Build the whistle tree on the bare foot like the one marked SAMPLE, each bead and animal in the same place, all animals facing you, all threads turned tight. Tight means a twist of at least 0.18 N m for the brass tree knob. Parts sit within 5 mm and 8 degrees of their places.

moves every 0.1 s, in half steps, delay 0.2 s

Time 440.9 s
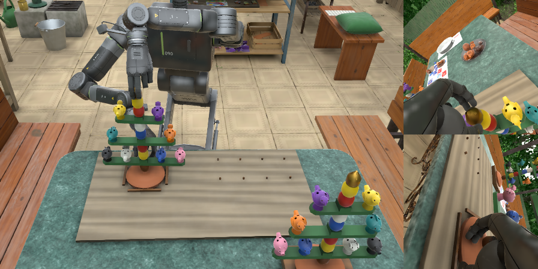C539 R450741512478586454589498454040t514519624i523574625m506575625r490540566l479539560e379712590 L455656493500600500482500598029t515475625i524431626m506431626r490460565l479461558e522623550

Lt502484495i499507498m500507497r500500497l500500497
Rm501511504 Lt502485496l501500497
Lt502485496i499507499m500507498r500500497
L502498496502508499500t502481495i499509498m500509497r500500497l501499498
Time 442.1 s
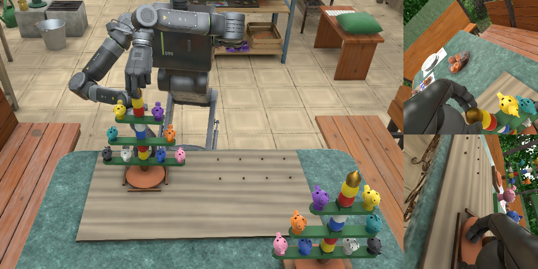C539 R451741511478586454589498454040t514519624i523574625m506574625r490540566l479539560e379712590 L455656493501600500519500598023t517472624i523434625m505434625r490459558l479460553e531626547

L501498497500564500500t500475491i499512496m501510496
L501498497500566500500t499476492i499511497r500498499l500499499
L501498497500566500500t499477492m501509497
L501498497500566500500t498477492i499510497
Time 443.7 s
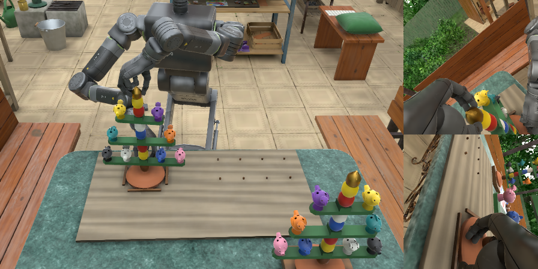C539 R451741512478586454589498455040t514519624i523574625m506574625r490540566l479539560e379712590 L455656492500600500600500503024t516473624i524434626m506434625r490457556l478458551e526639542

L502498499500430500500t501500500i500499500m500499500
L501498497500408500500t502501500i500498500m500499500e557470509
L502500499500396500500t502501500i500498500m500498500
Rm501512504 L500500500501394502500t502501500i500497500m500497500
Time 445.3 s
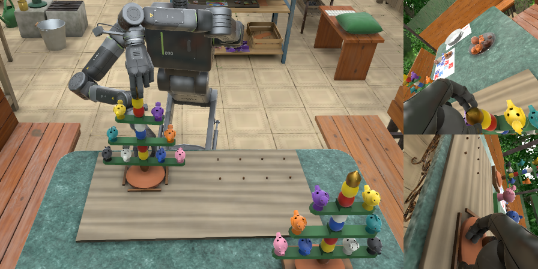C539 R450741512478586454589498454040t514519624i523575625m506575625r490540566l479539560e379712590 L455656493500600500473500596025t515473625i524434626m506433625r490459566l479461559e519623550

Lt502474491r500500497l501500497
Rm501511503 L502498496500504500500t502475491
L502498496500514500500t502476492r500500497
L502500496501528502500t502477492i498511496m499511496r500500497l500500498
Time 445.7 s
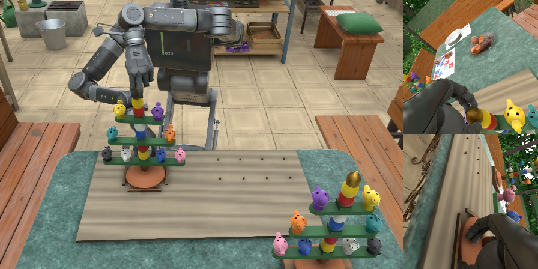C539 R450740512479586454589498455040t514519624i523575625m506575626r490540566l479539560e379712590 L455656493500600500474500596023t515472624i524434625m507433625r490460562l480461556e519623550

L502498496501540502500t501478493i498511497m499510497l500500498
L502498496500548500500i498510497m499509497r500499497l500499498
L501500497500552500500t499479493
L501500497500554500500m500508497l500499499
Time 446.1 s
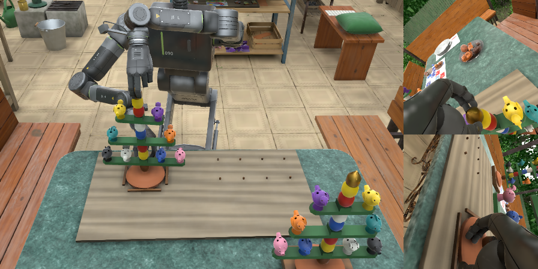C539 R450741512478586454589498454040t514519624i523575625m506575625r490540566l479539560e379712590 L455656493500600500495500600023t517472625i524434625m506434625r490460559l479461553e524624549

L501500497501554502500
L501500497501554502500t498479493r499499499l500499499
L501498497500552500500e528516492
L501498497500546500500
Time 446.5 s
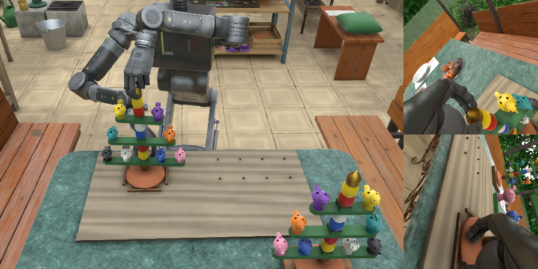C539 R450741512478586454589498454040t514519624i523575625m506575625r490540566l479539560e379712590 L455656493500600500532500595023t517472625i523434625m505434625r490459557l479460552e533627546

L501498497500536500500t497479493r500498499l500499500
L501498497501522502500
Rm500511503
L501500497500504500500t496479493
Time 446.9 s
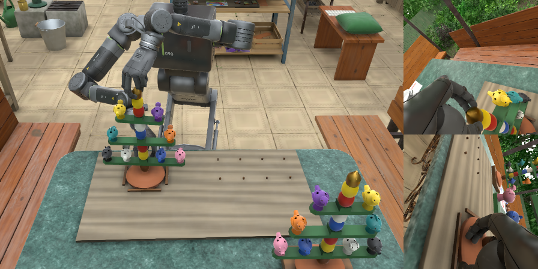C539 R451741511478586454589498454040t514519624i523575625m506574625r490540566l479539560e379712590 L455656493501600500558500582024t517472625i523434625m505434625r490457556l478459551e537631544

hold
hold
L501498497500480500500t496484495i500508498m501506498
L501498497500458500500t499494499i500503500m500502500
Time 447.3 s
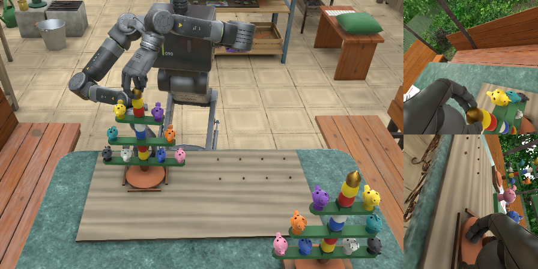C539 R450741512478586454589498454040t514519624i523575625m506575625r490540566l479539560e379712590 L455656493500600500560500580024t517472625i523434625m505434625r490457556l478458551e538632544

L501500497500438500500t501500500i500499500m499500500
Rm501511504 L501500497500424500500t502501500i499498500m499499500e453464520
L501500497500416500500t502501500i499497500m500498500
L502498499500416500500t499494499i500503499m501502499r500503510l501503508
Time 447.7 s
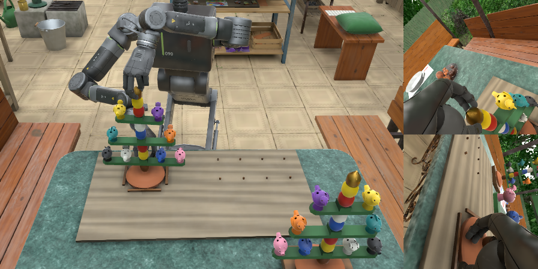C539 R450741512478586454589498454040t514519624i523575625m506575625r490540566l479539560e379712590 L455656493500600500531500595026t515474625i524433626m505433626r490457556l478458551e534629545

L502500499500434500500t500483496i499509498m501507498r500503508l501502507
L501500497500456500500t502474492i499514497m500512496r500501504l500501503
L502500496500478500500t504470489i498515496m500515494r500500497l500499498
Lr500500497
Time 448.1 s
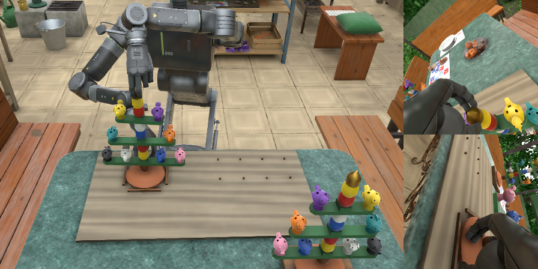C539 R450741512479586454589498455040t514519624i523575625m506575625r490540566l479539560e379712590 L455656493500600500479500598025t514473625i524434625m506433625r490459563l479461557e522624549

Lt507472490i498512496m500513495r500500497l501499498
Lt506474491i498511496r500499497l501499498
Lt506476492i498510497m499512496l500499498
Lt506478493i498509497m499511496r500499497l500500498
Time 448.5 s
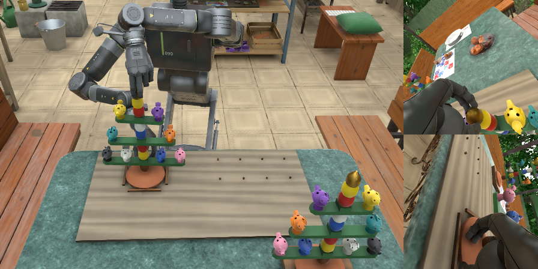C539 R450741512478586454589498455040t514519624i523575625m506575625r490540566l479539560e379712590 L455656493500600500473500596023t513472624i524435625m507433625r490459560l479460554e519624550

Lm499510496l500499498
Rm501510503 L503500498503504501500t507480494
L502500496503512501500i498509498m500509497r499499499l500499499
L502498496500522500500
